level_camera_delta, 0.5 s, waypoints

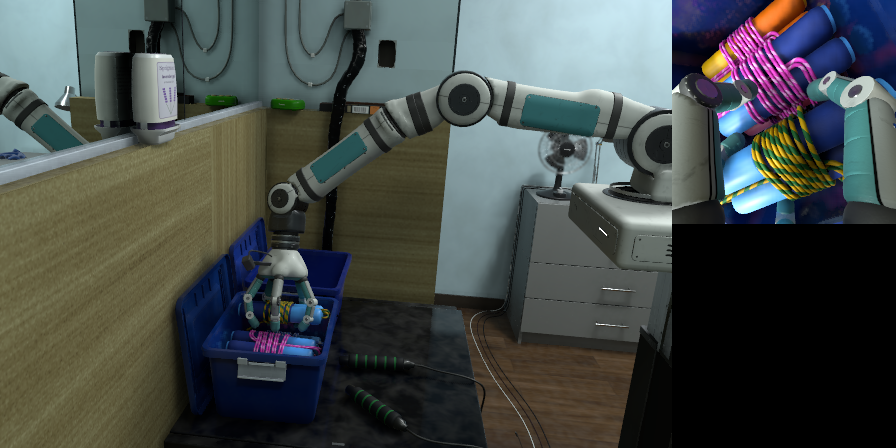R -93 528 1120, -2 94 -33, 9 33 94, 88, tips 0 -52 147, 47 -17 147, 29 44 146, -28 43 146, -48 -18 147. Camera 656, 1 27 96, 100 -4 0

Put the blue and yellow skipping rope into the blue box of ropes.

R500516501500500500497t500493500i523516496m506486499r488489499l482520497
